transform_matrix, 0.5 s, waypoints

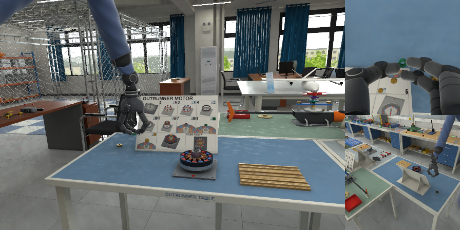R 286 -856 110, 0 0 -100, 59 81 0, 5, tips 0 -17 159, 15 16 161, -15 7 159. Base. Camera -763 -633 441, 90 -36 -23, -38 -92 -4
matrix: -0.810 0.587 0.000 0.286 0.587 0.810 0.002 -0.856 0.001 0.002 -1.000 0.110; gripper: 0.005; thumb: 0.000 -0.017 0.159; index: 0.015 0.016 0.161; middle: -0.015 0.007 0.159
base: 0.000 0.000 0.000

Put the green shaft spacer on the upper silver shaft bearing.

matrix: -0.809 0.587 -0.004 0.138 0.587 0.809 -0.001 -0.986 0.003 -0.003 -1.000 0.109; gripper: 0.000; thumb: 0.000 -0.014 0.158; index: 0.015 0.012 0.159; middle: -0.015 0.006 0.159
